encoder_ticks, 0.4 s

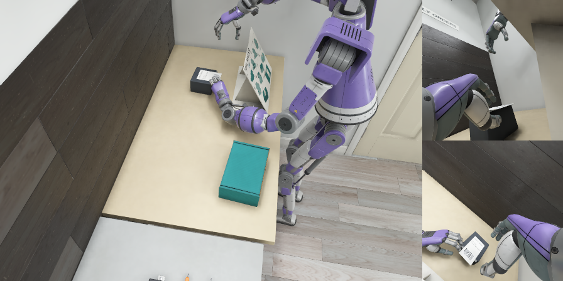R joints 91 40 -77 112 56 -76 52, 488 -62 305, 0 0 -100, 94 34 0, 64, tips 15 8 125, 21 87 126, 4 87 126, -12 87 122. L joints 22 10 -17 62 -43 46 70, 495 18 80, 46 -76 -45, -51 19 -84, 31, tips 15 -24 124, 21 -70 125, 4 -70 125, -13 -70 122. Torso joints 524. Base. Camera 53 1220 1147, 24 -61 -76, -92 -38 1
3079,2499,1177,3318,2687,1186,2639,64,15,8,125,21,87,126,4,87,126,-12,87,122,2302,2159,1856,2753,1560,2566,2843,31,15,-24,124,21,-70,125,4,-70,125,-13,-70,122,524,0,0,2048

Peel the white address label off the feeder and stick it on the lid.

3079,2499,1177,3317,2687,1186,2639,64,15,7,125,21,87,126,4,86,126,-12,87,122,2342,2121,1848,2694,1557,2562,2819,31,15,-24,124,21,-70,125,4,-70,125,-13,-71,122,524,0,0,2048
